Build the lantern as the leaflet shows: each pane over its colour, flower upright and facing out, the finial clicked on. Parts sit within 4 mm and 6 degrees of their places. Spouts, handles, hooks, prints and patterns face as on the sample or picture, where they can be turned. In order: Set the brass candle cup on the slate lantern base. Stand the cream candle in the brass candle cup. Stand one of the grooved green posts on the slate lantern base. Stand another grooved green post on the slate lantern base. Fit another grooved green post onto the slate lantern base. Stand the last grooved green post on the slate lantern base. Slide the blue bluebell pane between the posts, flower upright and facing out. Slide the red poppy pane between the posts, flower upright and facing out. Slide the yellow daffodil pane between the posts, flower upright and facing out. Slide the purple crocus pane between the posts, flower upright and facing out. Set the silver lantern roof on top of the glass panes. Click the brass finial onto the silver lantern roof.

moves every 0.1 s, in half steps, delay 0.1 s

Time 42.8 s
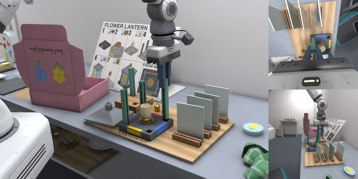C520 R521580473500600500436500424015e470454433

R498514502
R500522500502502500500
R500524500
R500528498
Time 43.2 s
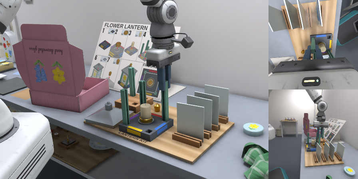C520 R521583473500600500435500424015e471456434

R500534500
R500532500
R500526500
hold
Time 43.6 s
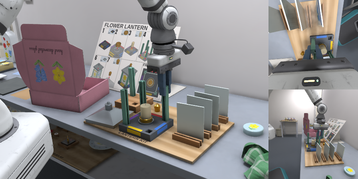C520 R521587473500600500434500424015e473458435

R500528500
hold
hold
R500514500
R498504500500498500512
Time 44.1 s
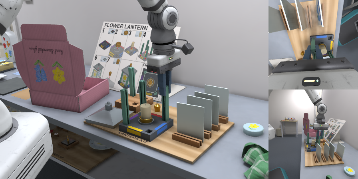C520 R521587473500600500434500424015e473458435

R498502500
hold
hold
R500496500
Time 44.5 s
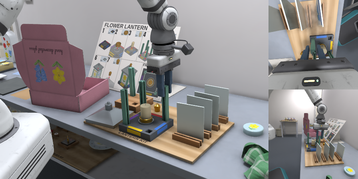C520 R521587473500600500435500424027e473458435

R500482500
R500464500500500500505
R498442502500498500500
R496430508500494500500
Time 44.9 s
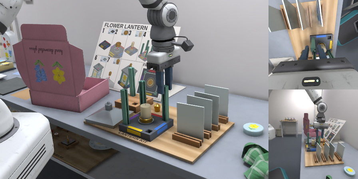C520 R521583473500600500435500424032e471456434

R487434528500476500500
R475448553500458500500
R464466577500440500500
R458476589500428500500
